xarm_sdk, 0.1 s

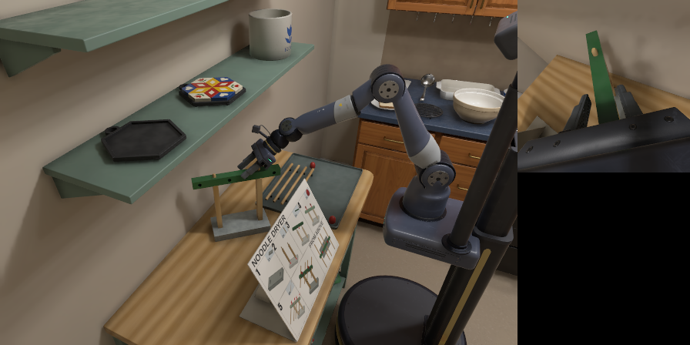R 671 258 1120, 60 51 -62, 65 -76 0, 47. Base. Camera 142 1182 1865, 37 -73 -58, -90 -44 -2
arm.set_servo_cartesian([670.7, 257.7, 1119.8, 179.9, -51.9, 40.3])
arm.set_gripper_position(362)
base.move(0.0, 0.0, 0.0)

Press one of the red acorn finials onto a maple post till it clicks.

arm.set_servo_cartesian([664.9, 245.9, 1143.1, 180.6, -52.1, 38.3])
base.move(0.0, 0.1, 0.0)
